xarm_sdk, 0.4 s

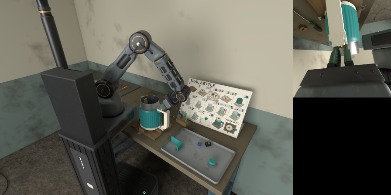R 234 -266 207, 19 69 -70, -96 26 0, 13. Base. Camera -554 -617 736, 76 45 -47, 48 -87 -6
arm.set_servo_cartesian([234.4, -265.5, 207.3, -179.9, 45.3, -105.1])
arm.set_gripper_position(113)
base.move(0.0, 0.0, 0.0)

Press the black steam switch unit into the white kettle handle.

arm.set_servo_cartesian([234.6, -266.8, 230.3, -179.9, 44.8, -105.2])
